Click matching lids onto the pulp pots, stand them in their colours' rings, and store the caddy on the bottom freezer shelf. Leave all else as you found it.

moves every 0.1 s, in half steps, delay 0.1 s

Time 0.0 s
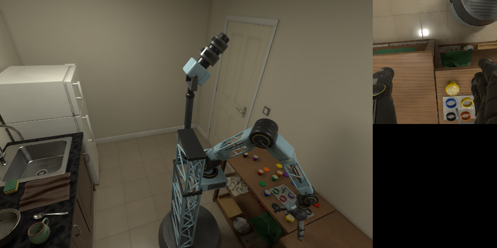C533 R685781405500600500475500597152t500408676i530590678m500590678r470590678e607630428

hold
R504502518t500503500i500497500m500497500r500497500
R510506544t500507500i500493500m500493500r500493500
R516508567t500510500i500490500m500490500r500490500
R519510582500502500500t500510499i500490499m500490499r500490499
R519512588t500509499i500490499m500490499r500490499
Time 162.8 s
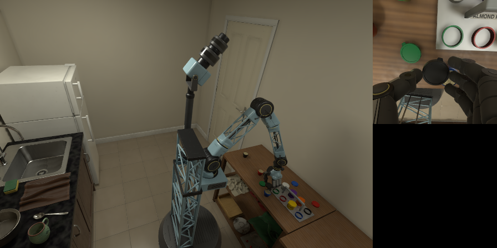C533 R696800500500600500540500409050t500464676i530532678m500538678r470532678e635634510

R487494612502448499500
R484496611502448499500
R484494611501446502500
R487496612501446502500
R488496612502446499500
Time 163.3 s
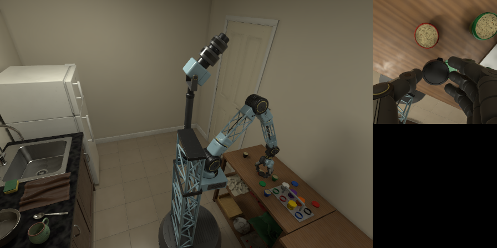C533 R692799530500600499579500439050t500464676i530532678m500538678r470532678e630633520

R486496611502446499500
R484494611500446500500
R487494612500448500500
R487496612502448499500
R486496611503448501500
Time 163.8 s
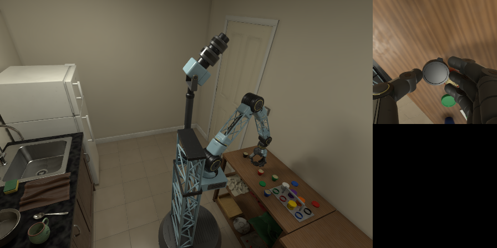C533 R688798560500600499599500484050t500464676i530532678m500538678r470532678e627635530

R486496611501446502500
R487494612500446500500
R486496611502448499500
R486496606502450499500
R491496584502460499500
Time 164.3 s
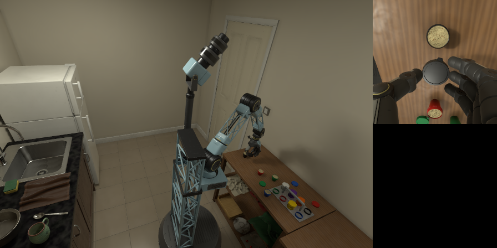C533 R685797589500600500595500532050t500464676i530532678m500538678r470532678e627640539

R493498561502470499500
R497498530
R499498507501496502500
hold
hold
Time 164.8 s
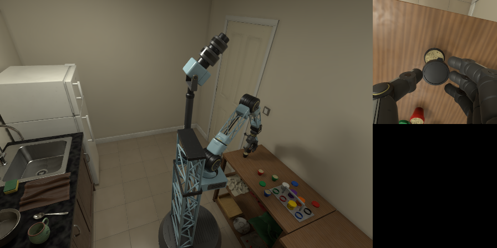C533 R683796600500600500587500549050t500464676i530532678m500538678r470532678e628643543

R493518508
R486534513
R486538513
R493532508
R496528502
